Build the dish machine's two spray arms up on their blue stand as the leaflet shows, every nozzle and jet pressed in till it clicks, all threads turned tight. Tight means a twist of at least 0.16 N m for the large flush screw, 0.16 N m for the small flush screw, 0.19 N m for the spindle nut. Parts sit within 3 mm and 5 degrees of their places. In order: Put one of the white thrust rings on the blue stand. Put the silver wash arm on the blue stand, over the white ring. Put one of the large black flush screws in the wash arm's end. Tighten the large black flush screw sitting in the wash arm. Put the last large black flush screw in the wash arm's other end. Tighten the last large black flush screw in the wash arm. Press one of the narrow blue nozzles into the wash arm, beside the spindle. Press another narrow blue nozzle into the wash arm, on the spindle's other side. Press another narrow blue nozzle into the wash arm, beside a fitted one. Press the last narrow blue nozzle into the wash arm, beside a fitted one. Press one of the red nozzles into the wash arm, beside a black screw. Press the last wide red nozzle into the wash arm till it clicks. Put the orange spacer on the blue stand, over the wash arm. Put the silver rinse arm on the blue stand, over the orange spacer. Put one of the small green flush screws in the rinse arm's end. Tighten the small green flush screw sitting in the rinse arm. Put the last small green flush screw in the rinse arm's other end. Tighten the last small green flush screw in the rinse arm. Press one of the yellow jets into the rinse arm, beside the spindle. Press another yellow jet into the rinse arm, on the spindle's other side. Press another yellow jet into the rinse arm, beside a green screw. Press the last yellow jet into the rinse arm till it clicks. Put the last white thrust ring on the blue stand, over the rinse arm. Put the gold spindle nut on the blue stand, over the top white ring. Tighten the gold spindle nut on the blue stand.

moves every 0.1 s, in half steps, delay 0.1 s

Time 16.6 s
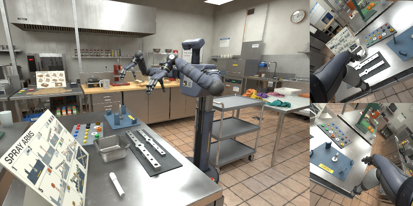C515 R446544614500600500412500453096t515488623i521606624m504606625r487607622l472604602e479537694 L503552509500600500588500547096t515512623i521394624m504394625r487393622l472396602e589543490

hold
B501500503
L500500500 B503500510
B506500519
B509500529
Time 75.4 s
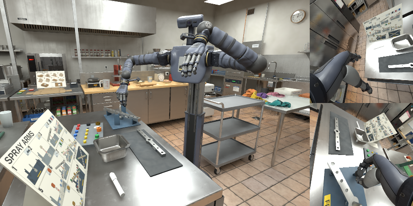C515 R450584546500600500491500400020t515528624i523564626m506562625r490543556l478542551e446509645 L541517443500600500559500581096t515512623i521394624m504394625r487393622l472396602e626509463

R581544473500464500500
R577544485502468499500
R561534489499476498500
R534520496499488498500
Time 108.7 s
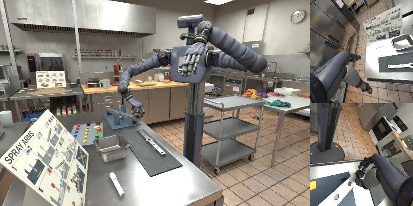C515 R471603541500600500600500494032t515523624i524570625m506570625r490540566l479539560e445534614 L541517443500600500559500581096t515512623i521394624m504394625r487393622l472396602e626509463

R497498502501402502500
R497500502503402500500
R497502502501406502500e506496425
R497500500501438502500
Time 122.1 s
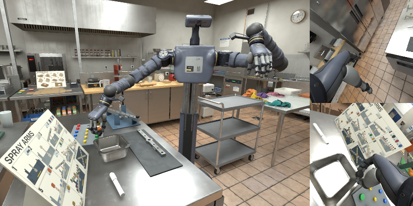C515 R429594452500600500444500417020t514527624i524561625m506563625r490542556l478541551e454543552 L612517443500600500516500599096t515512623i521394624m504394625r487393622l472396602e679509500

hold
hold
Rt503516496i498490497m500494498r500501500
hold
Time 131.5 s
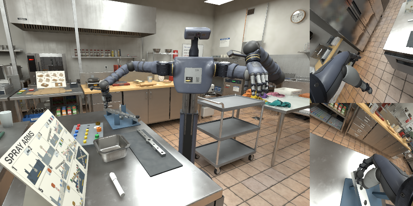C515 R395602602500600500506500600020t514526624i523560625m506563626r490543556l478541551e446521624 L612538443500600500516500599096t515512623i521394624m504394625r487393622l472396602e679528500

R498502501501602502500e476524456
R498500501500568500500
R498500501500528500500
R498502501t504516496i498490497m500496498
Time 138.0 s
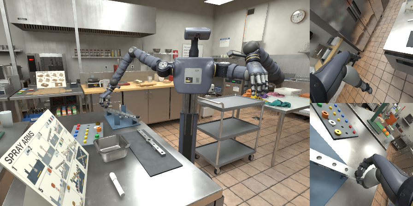C515 R395602601500600501417500444020t514528624i523564625m506562624r490541557l479540552e461493635 L612538443500600500516500599096t515512623i521394624m504394625r487393622l472396602e679529500

R502500496499592498500i500498499r499502499l500501499e537560560
R497500495501596502500t504506499i500496499m500499499l500501500e506556525
R497498495501600502500t504509498m500498499
R495498493501600502500t504513497i499494499m500497499
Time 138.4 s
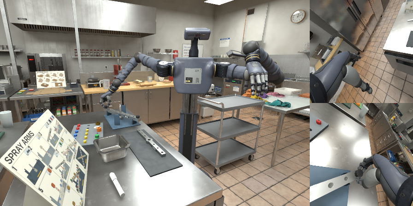C515 R396602602501600500401501511021t514528624i524565625m506563624r490543556l478542551e464505643 L612538444500600500516500599096t515512623i521394624m504394625r487393622l472396602e679529500

R497500495501600502500
R495500496501602502500t505514497i499493498m500496499
R496500498500602500500t505513497i499494498
R496500498502602499500t505512497m500497499
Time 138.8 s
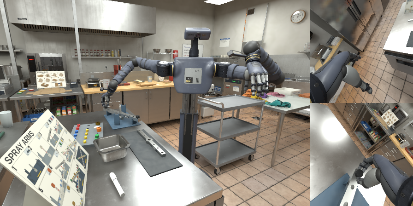C515 R396602601500600500436500577020t513528624i524564625m506562624r490543556l478542551e454512634 L612538443500600500516500599096t515512623i521394624m504394625r487393622l472396602e679529500

R496500498502602499500t505511498i499495499m500498500l500500499e456536448
R496500498500602500500t505510498i499496499
R496500498501602502500t505509498m500498500
R496500498503578500500t505508498m500498499
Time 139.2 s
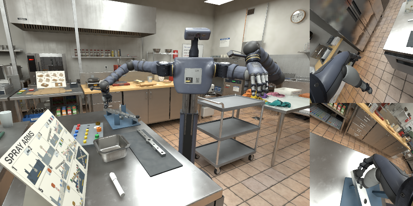C515 R396603601500600500507500600021t514528624i524565625m506563625r490543556l478542551e446519623 L612538443500600500516500599096t515512623i521394624m504394625r487393622l472396602e679529500

R496500498502538499500t505507498i499496499m500499499l501500501
Rt504506499r500499501
Rr500499502l501499502
Rt504508498i499494498m500497499
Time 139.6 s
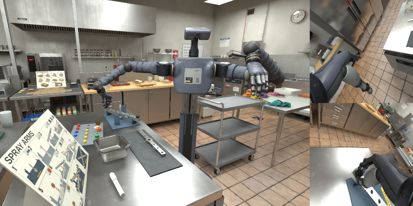C515 R396603601500600501532499595021t515528624i523566625m506564625r490542557l478542552e444520620 L612538443500600500516500599096t515512623i521394624m504394625r487393622l472396602e679529500

Rt502504499i500497499m500498499r500501500l500500501
R496500501498498501500t500501500i500501500m500501500r500501499l500501499
R497498502498496501500t500498500i500502500m500502500
R498498501500492500500t500497500i500503500m500503500r500500499
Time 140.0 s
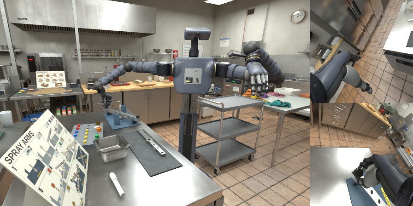C515 R396602601500600500531500595023t514528624i523567625m506565625r490543557l478542552e444520620 L612538443500600500516500599096t515512623i521394624m504394625r487393622l472396602e679529500

R498500501500470500500t500496500i500504500m500504500
R498500501500432500500t500496500i500503500m500504500e521488534
R498500501500408500500r500499501l500499501
R500498500500400500500t501498500m500502500r500499502l500498503
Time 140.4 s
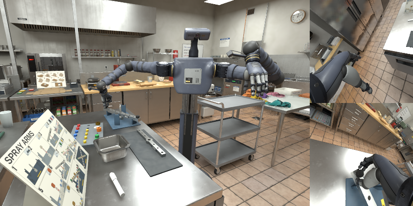C515 R395603601501600500477500597032t514523624i523571625m506569625r490542557l478541552e448517627 L612538443500600500516500599096t515512623i521394624m504394625r487393622l472396602e679529500

R502498499498400501500r500497504l500499504e541470552
R500500500498400501500m501501500r500498507
R500500500500400500500l501500502
R500500500500400500500l501500502
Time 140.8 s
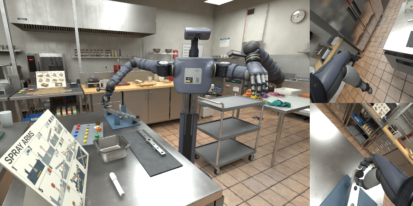C515 R395602601501600501422500562033t515523624i523571625m506570625r490540563l478541555e457509637 L612538443500600500516500599096t515512623i521394624m504394625r487393622l472396602e679529500

R500500500498398501500r500500502e550472541
R500500500498398501500r500500502l500500502
R501500502497402500500
R500500503497404500500l500500502
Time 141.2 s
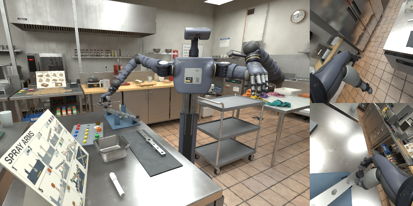C515 R396603601501600501400501491033t515523624i523571625m507570625r490540566l478540557e465501643 L612538443500600500516500599096t515512623i521394624m504394625r487393622l472396602e679529500

R496498501498404501500
R494500499498404501500l500499501
R499500498499404498500
R501500502499402498500e457514452
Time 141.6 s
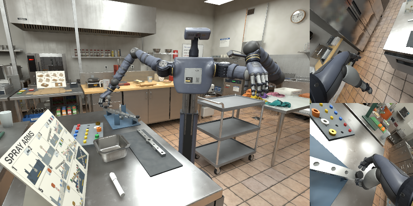C515 R395602600500600501432501426033t515522624i523571625m507570625r490540566l478540559e456491628 L612538443500600500516500599096t515512623i521394624m504394625r487393622l472396602e679529500

R500500503499400498500l501499501
R500502503499400498500
R498502501499400498500
R499500498500400500500
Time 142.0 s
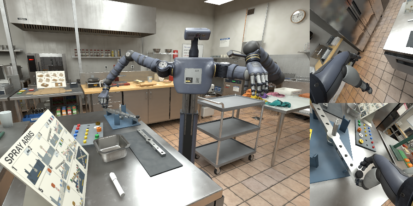C515 R396602601500600500512500401033t515522624i523571625m507570625r490540566l479539560e447500620 L612538443500600500516500599096t515512623i521394624m504394625r487393622l472396602e679529500

R499500498500400500500
R500500500499402498500
R502500499500418497500
R499500498502456499500
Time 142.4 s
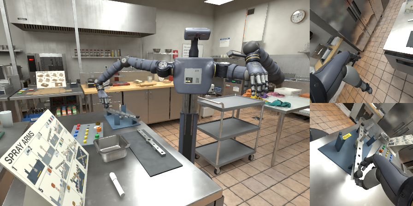C515 R396602601500600500567500426033t515522624i523571625m507570625r490540566l479539560e441512610 L612538443500600500516500599096t515512623i521394624m504394625r487393622l472396602e679529500

R499500498500486500500
hold
hold
R501500502500504500500t500505500i500495500m500496500
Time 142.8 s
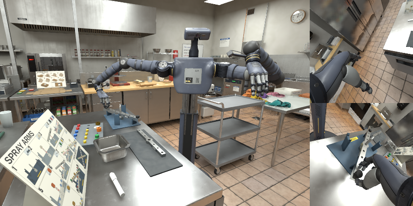C515 R396602601500600500572500430033t515522624i523571625m507570625r490540566l479539560e440513609 L612538443500600500516500599096t515512623i521394624m504394625r487393622l472396602e679529500

hold
R500500500500504500500t500505500m500496500
R502500499500506500500t500501500i501500500m500501500
R502500499500508500500t500508498i500497499m500498499r500500499l500501499
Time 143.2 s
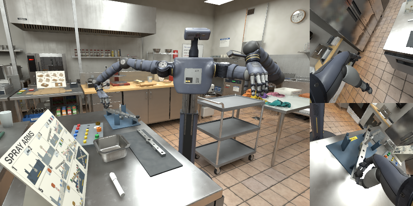C515 R396602601500600500569500428026t515525625i523566625m507567625r490540566l479539560e440512610 L612538443500600500516500599096t515512623i521394624m504394625r487393622l472396602e679529500

R502500499500516500500t501518495i499493498m499493498r500500497l500500497
R502500499500548500500t503528490i498488496m499488495l501500497
R502500499500582500500r500500497l501500497
R502498499498598501500i498488496m500491496r500500497l501501497
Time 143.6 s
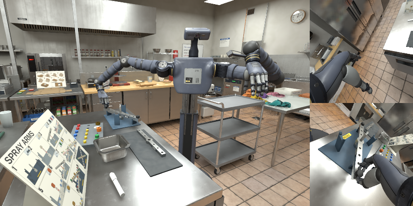C515 R396603601500600501532500405020t514529624i523564624m506563624r490540563l479539556e443507615 L612538443500600500516500599096t515512623i521394624m504394625r487393622l472396602e679529500

R500498497498600501500t503524492m500491497r500500497e544442552
R500498497500602500500t503523492i499489497m500492497r500500497l500500498
R499498496500602500500t503521493i499490497r500500497l500500498
R498498497500602500500t503519494i499491498m500494498l500500498
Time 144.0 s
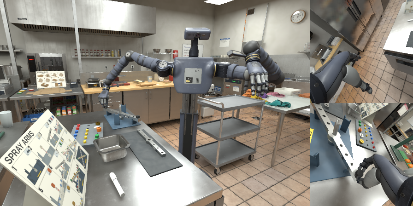C515 R396603601500600500466501406020t514529624i524564625m506563624r490540560l479540554e451495624 L612538444500600500516500599096t515512623i521394624m504394625r487393622l472396602e679529500

R498498497500602503500t503517495i499493498m500495498r500501497l500501498
R498498497500600503500t503515496m500496499
R499500498500596500500t503513497i499495499m500497499l500501499
R499500498500598500500t503512497r500501499l500501499e546550570
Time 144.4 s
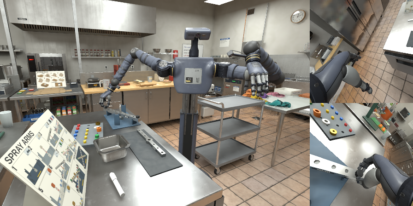C515 R396603601500600500411500454020t514528624i524564625m506564624r490541557l478541552e461494637 L613538443500600500516500599096t515512623i521394624m504394625r487393622l472396602e679529500

R499500498500600500500t503512497i499496499
R498500497501600502500t503511497r500501499l500501499
R499500498500602500500t503511497m500497499r499501499
R496500498500602500500
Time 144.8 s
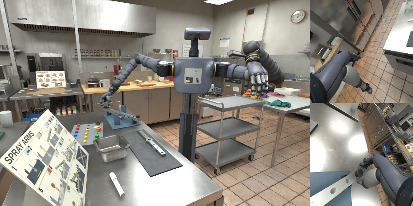C515 R396603601500600499407501537021t514529624i524564625m506564624r490542556l478542551e463506643 L612538443500600500516500599096t515512623i521394624m504394625r487393622l472396602e679529500

R496500498503602500500
R497500500503602500500t504512497i499494499m500496499r500501500
R497500500502602499500t504513497
R497498500500602500500t504515496i499493498m499495498
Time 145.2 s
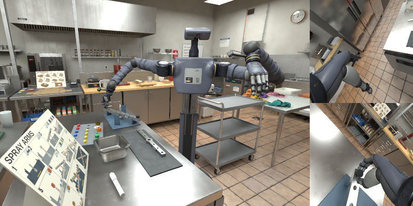C515 R396603601500600500450500586021t514528624i524564625m506564624r490542556l478542551e453513633 L612538443500600500516500599096t515512623i521394624m504394625r487393622l472396602e679529500

R498500501500602500500t504514497e460534450
R498500501502602499500t504513497
R500498500502596499500t504512497i499494498m500496499
R500500500502562499500
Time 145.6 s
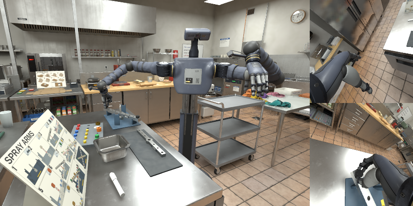C515 R396603601500600500522500598020t515529624i524564625m506564624r490543556l478542551e445519622 L612538443500600500516500599096t515512623i521394624m504394625r487393622l472396602e679529500

R500500500500524500500
Rt503511497
hold
hold
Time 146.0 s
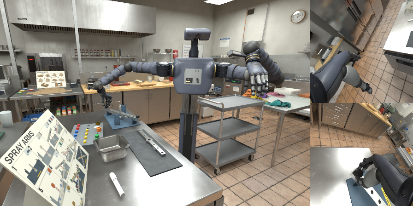C515 R396603601500600500532500595021t515529624i524565625m506564624r490543556l478542551e444520621 L612538443500600500516500599096t515512623i521394624m504394625r487393622l472396602e679529500

hold
Rt501507498i499496499m500498499
R498500501500498500500t500502500i500499500m500499500
R498500501500494500500t500499500i500501500m500501500
